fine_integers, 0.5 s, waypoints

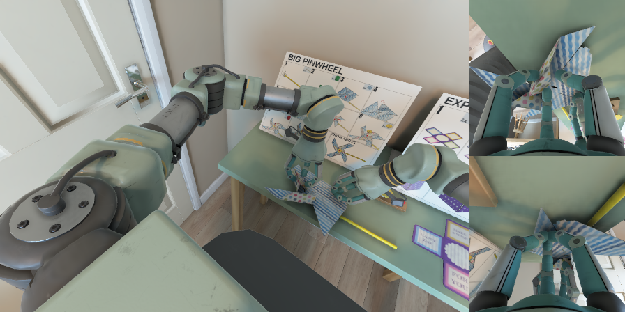R 555 27 22, -8 47 -88, -92 31 24, 0, tips 0 -5 146, 5 5 145, -6 5 147. L 506 134 53, -15 -12 -98, 98 15 -16, 32, tips 0 24 147, 20 -11 146, -21 -12 147. Base. Camera 87 51 578, 51 43 -75, 64 -77 0
55468,2677,2191,-16092,23673,6500,0,0,-456,14632,540,490,14547,-561,476,14741,50601,13366,5298,-20042,-23547,2874,3160,0,2413,14676,1993,-1112,14620,-2133,-1196,14670,0,0,0

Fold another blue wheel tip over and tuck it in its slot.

55350,2697,1937,-16106,23707,6532,659,0,792,13823,-917,-503,13539,1333,-759,13408,50687,13466,5237,-20047,-23547,2874,3036,0,2377,14597,1793,-1112,14520,-2103,-1152,14667,-2,16,5
